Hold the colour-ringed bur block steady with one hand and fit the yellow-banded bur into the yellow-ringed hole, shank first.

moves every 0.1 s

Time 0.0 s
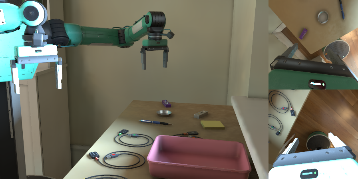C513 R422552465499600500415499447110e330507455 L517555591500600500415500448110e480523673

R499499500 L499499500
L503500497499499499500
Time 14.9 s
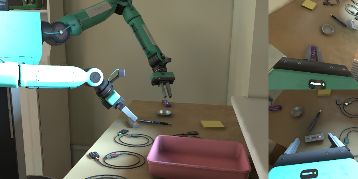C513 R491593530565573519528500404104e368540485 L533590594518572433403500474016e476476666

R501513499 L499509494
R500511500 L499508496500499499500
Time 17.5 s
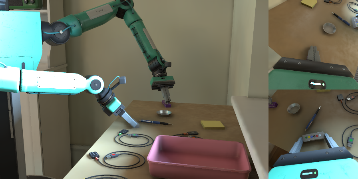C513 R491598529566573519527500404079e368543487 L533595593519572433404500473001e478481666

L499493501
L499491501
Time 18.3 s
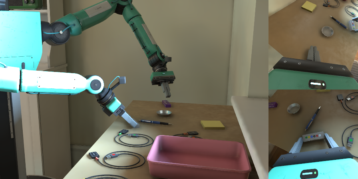C513 R491598529566573519527500404079e368543487 L533589593519572433404500473001e476476665

L498498501
hold
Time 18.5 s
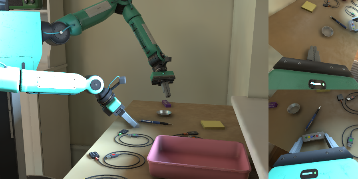C513 R491598529566573519527500404079e368543487 L533589593519572433404500473001e476475665

L499498500
hold
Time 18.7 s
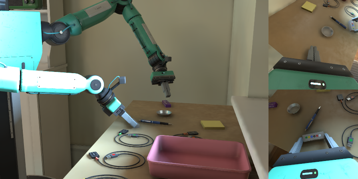C513 R491598529566573519527500404079e368543487 L533588593519572433404500473001e476475665

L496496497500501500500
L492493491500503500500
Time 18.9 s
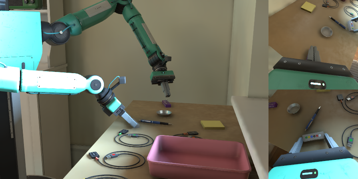C513 R491598529566573519527500404079e368543487 L532588592518572433403500474001e476475665

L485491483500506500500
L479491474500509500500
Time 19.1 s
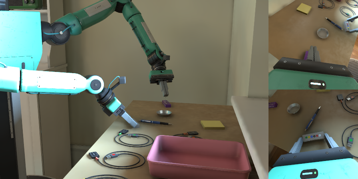C513 R491598529566573519527500404079e368543487 L529586587514572432402500480001e476474664

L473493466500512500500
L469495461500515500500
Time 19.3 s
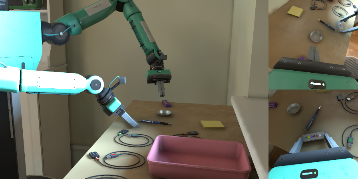C513 R491598529566573519527500404079e368543487 L523585579507572431401500490001e478472661

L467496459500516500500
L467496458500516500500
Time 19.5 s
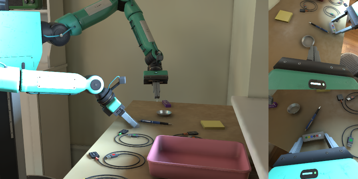C513 R491598529566573519527500404079e368543487 L516584569499572431400500502001e480472656

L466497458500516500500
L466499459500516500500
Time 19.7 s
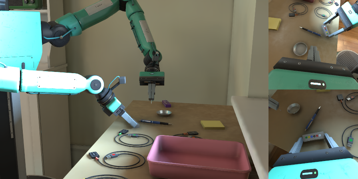C513 R491598529566573519527500404079e368543487 L509584560490572431401500514001e483472651

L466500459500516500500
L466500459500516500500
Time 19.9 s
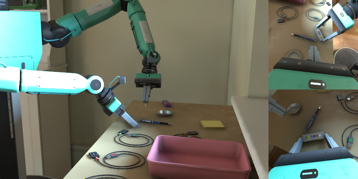C513 R491598529566573519527500404079e368543487 L502585551482572433403500526001e486473644

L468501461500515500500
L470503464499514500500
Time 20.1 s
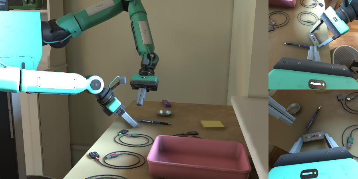C513 R491598529566573519527500404079e368543487 L495585542474572436407500537001e488473636

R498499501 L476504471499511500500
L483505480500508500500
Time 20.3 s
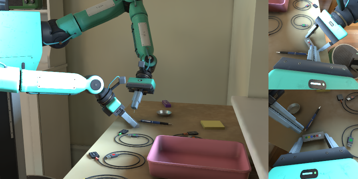C513 R491598529566573519527500404079e368543487 L491587537469572438410500544001e490475630

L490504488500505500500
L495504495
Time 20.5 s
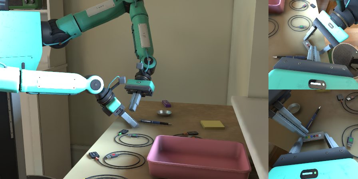C513 R491598529566573519527500404079e368543487 L489588534467572439412500547001e491476626

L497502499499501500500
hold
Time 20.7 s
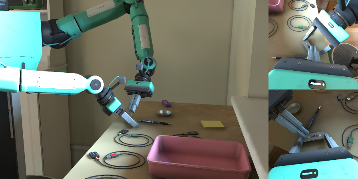C513 R491598529566573519527500404079e368543487 L489589534467572439412500547001e492477626

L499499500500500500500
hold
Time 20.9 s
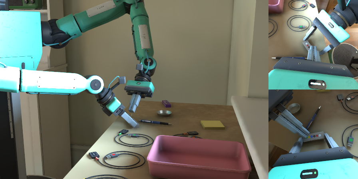C513 R491598529566573519527500404079e368543487 L489589534467572439412500547001e492477626

L499498500
hold
